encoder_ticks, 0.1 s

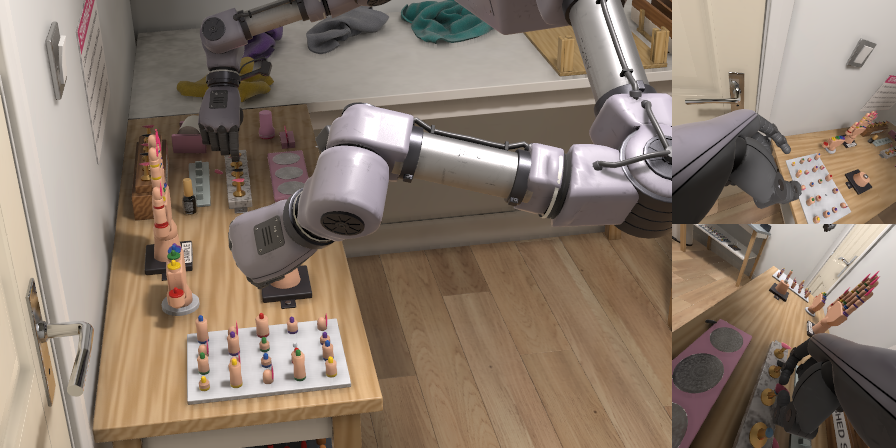R joints -6 50 76 90 -73 -91, 334 -510 50, 0 0 -100, 34 94 0, 1, tips 15 33 108, 22 55 109, 5 45 63, -12 42 56, -28 40 51. L joints 3 58 114 95 -67 23, 440 312 310, -29 -67 -69, -96 25 16, 24, tips 15 -20 125, 23 -73 125, 5 -43 74, -11 -40 66, -27 -38 59. Torso joints 617. Base. Camera 675 1431 949, -24 -85 -47, -96 29 -5
1981,2622,2918,3077,1215,1008,1,15,33,108,22,55,109,5,45,63,-12,42,56,-28,40,51,2077,2710,3343,3133,1282,2310,24,15,-20,125,23,-73,125,5,-43,74,-11,-40,66,-27,-38,59,617,0,0,2048

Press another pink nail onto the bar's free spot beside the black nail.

1981,2615,2909,3074,1213,994,0,16,39,105,22,50,106,5,44,63,-12,42,56,-27,40,51,2077,2711,3343,3133,1282,2310,23,14,-19,124,23,-73,125,5,-43,74,-11,-40,66,-27,-38,60,617,0,0,2048
